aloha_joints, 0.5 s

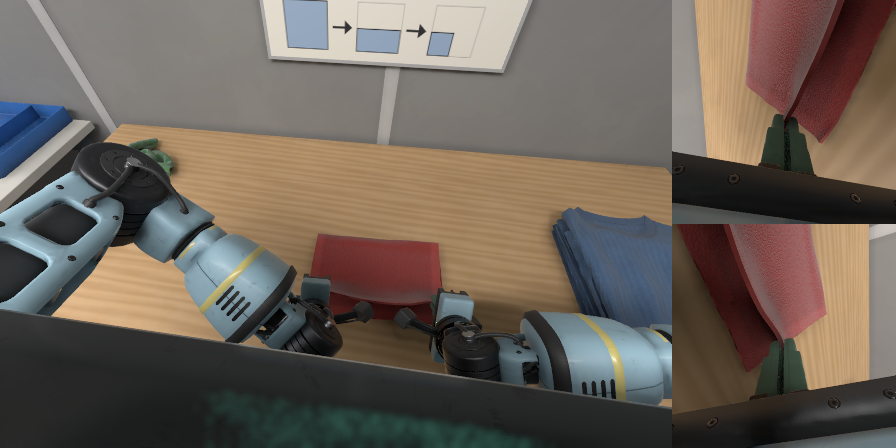R joints 67 39 -110 122 -3 -82 16, 393 -146 862, 75 1 -66, 66 -1 75, 3. L joints 85 14 -129 115 17 -92 38, 391 93 860, 75 12 -65, -66 0 -75, 3. Torso joints 516. Base. Head 8 50. Camera 89 11 1436, 64 9 -77, 14 -99 0
[1.480, 0.250, -2.258, 2.012, 0.304, -1.604, 0.666, 0.02, 1.169, 0.676, -1.919, 2.136, -0.046, -1.428, 0.285, 0.02, 0.516, 0.000, 0.000, 0.000, 0.140, 0.874]

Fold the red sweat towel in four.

[1.420, 0.271, -2.249, 2.011, 0.222, -1.625, 0.655, 0.02, 1.139, 0.669, -1.940, 2.125, -0.104, -1.440, 0.309, 0.01, 0.516, 0.000, 0.000, 0.000, 0.139, 0.874]
